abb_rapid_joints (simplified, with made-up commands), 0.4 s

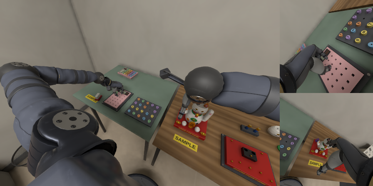R joints 107 5 -90 110 -109 95 -76, 433 85 270, 0 0 -100, 100 0 0, 96, tips 15 -12 123, 21 106 124, 4 106 125, -13 107 122, -28 104 102. L joints 54 99 -85 97 111 -23 -27, 417 549 53, 2 0 -100, -98 18 -2, 12, tips 15 -27 124, 15 -66 126, 7 -43 71, -10 -41 62, -22 -40 56. Torso joints 685. Base. Camera 111 56 601, 53 49 -69, 67 -74 0
T_ROB_R: MoveAbsJ [106.8,5.2,-89.7,110.0,-109.5,95.4,-76.2], v10, fine, tool0;
T_ROB_R: g_MoveTo 96.0;
T_ROB_R: Set_thumb [14.9,-12.0,123.1];
T_ROB_R: Set_index [21.1,105.6,124.2];
T_ROB_R: Set_middle [3.9,106.3,125.3];
T_ROB_R: Set_ring [-12.6,106.7,121.6];
T_ROB_R: Set_little [-28.2,104.4,102.2];
T_ROB_L: MoveAbsJ [54.2,98.7,-85.0,97.1,110.7,-22.8,-27.4], v10, fine, tool0;
T_ROB_L: g_MoveTo 12.4;
T_ROB_L: Set_thumb [14.6,-27.3,124.4];
T_ROB_L: Set_index [14.8,-66.1,125.6];
T_ROB_L: Set_middle [6.7,-43.2,70.7];
T_ROB_L: Set_ring [-10.3,-41.0,61.6];
T_ROB_L: Set_little [-21.6,-39.9,56.4];
Set_torso [685.1];
Set_base [0.0,0.0,0.0];

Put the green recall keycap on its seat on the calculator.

T_ROB_L: MoveAbsJ [49.6,100.7,-82.3,110.5,62.4,-21.4,31.8], v150, fine, tool0;
T_ROB_L: g_MoveTo 12.3;
T_ROB_L: Set_thumb [14.8,-27.7,124.5];
T_ROB_L: Set_index [14.6,-65.7,125.5];
T_ROB_L: Set_middle [5.8,-42.9,73.6];
T_ROB_L: Set_ring [-10.3,-40.8,63.5];
T_ROB_L: Set_little [-21.6,-39.7,58.2];
